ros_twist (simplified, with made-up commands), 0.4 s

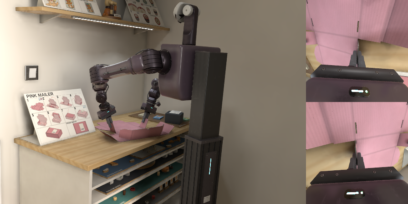R 583 -132 50, -1 38 -92, -4 92 38, 2. L 571 141 50, 1 -38 -93, -3 93 -38, 2. Base. Camera -1112 1118 569, 78 -60 -18, -60 -79 7

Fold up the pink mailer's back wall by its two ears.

right_twist: {linear: {x: -0.038, y: -0.013, z: 0.012}, angular: {x: 0.32, y: -0.69, z: 0.05}}
right_gripper: {position: 0.004}
left_twist: {linear: {x: -0.040, y: 0.011, z: 0.011}, angular: {x: -0.29, y: -0.71, z: -0.07}}
left_gripper: {position: 0.004}
cmd_vel: {linear: {x: 0.000, y: 0.000}, angular: {z: 0.000}}
